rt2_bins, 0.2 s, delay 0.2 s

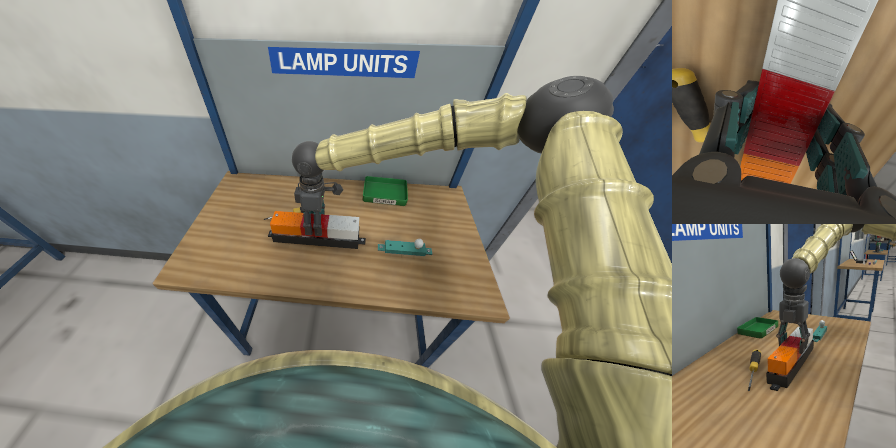R 666 130 74, 1 0 -100, -100 0 -1, 58. Camera 130 8 656, 68 7 -73, 10 -99 0

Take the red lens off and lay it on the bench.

0 128 128 128 128 128 128 131
